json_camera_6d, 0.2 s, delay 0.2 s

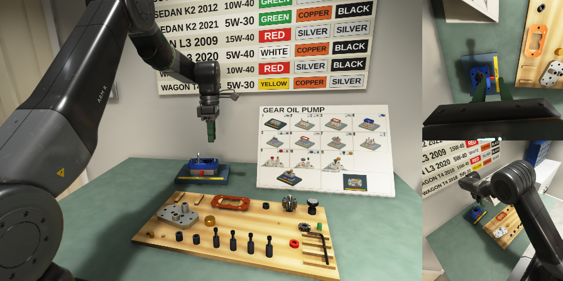R 3 -10 870, 5 96 28, -17 28 -94, 26. Base. Camera 410, -5 -96 -28
{"arm": {"position": [0.003, -0.010, 0.870], "rotation": [0.985, -0.001, -0.175, -0.167, 0.284, -0.944], "gripper": 0.026}, "base": [0.000, 0.000, 0.000]}

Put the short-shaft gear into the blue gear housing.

{"arm": {"position": [0.069, 0.022, 0.806], "rotation": [0.985, 0.000, -0.174, -0.167, 0.283, -0.945], "gripper": 0.026}, "base": [0.000, 0.000, 0.000]}
